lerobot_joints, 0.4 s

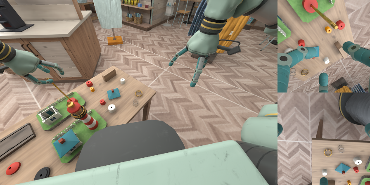R joints 114 57 -84 118 -116 135 91, 383 -280 1082, 0 0 -100, -23 97 0, 142, tips 0 -82 147, 71 41 147, -71 41 147. L joints 102 67 -82 110 -121 103 53, 502 344 1037, 36 -13 -92, 72 67 19, 59, tips 0 44 147, 20 -11 147, -39 -22 147. Torso joints 311. Base. Camera 99 -12 1339, 61 -10 -79, -17 -99 0
{"right_j1.pos": 114.4, "right_j2.pos": 57.1, "right_j3.pos": -84.3, "right_j4.pos": 118.0, "right_j5.pos": -115.9, "right_j6.pos": 135.1, "right_j7.pos": 91.2, "right_grip.pos": 100, "right_thumb_x.pos": 0.0, "right_thumb_y.pos": -81.8, "right_thumb_z.pos": 146.7, "right_index_x.pos": 70.7, "right_index_y.pos": 40.8, "right_index_z.pos": 146.7, "right_middle_x.pos": -70.7, "right_middle_y.pos": 40.8, "right_middle_z.pos": 146.7, "left_j1.pos": 102.4, "left_j2.pos": 67.1, "left_j3.pos": -82.4, "left_j4.pos": 110.4, "left_j5.pos": -120.6, "left_j6.pos": 103.3, "left_j7.pos": 52.9, "left_grip.pos": 41, "left_thumb_x.pos": 0.0, "left_thumb_y.pos": 44.5, "left_thumb_z.pos": 147.0, "left_index_x.pos": 20.0, "left_index_y.pos": -11.3, "left_index_z.pos": 146.7, "left_middle_x.pos": -38.5, "left_middle_y.pos": -22.5, "left_middle_z.pos": 146.9, "t1.pos": 310.8, "forward.pos": 0.0, "left.pos": 0.0, "turn_left.pos": 0.0}

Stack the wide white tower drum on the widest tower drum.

{"right_j1.pos": 114.4, "right_j2.pos": 57.1, "right_j3.pos": -84.3, "right_j4.pos": 117.9, "right_j5.pos": -115.9, "right_j6.pos": 135.1, "right_j7.pos": 91.2, "right_grip.pos": 100, "right_thumb_x.pos": 0.0, "right_thumb_y.pos": -81.8, "right_thumb_z.pos": 146.7, "right_index_x.pos": 70.7, "right_index_y.pos": 40.8, "right_index_z.pos": 146.8, "right_middle_x.pos": -70.7, "right_middle_y.pos": 40.8, "right_middle_z.pos": 146.8, "left_j1.pos": 94.6, "left_j2.pos": 65.4, "left_j3.pos": -81.9, "left_j4.pos": 115.6, "left_j5.pos": -115.1, "left_j6.pos": 93.4, "left_j7.pos": 42.9, "left_grip.pos": 41, "left_thumb_x.pos": 0.0, "left_thumb_y.pos": 44.7, "left_thumb_z.pos": 147.0, "left_index_x.pos": 20.0, "left_index_y.pos": -11.9, "left_index_z.pos": 146.9, "left_middle_x.pos": -38.8, "left_middle_y.pos": -22.8, "left_middle_z.pos": 146.9, "t1.pos": 310.8, "forward.pos": 0.1, "left.pos": 0.0, "turn_left.pos": 0.0}
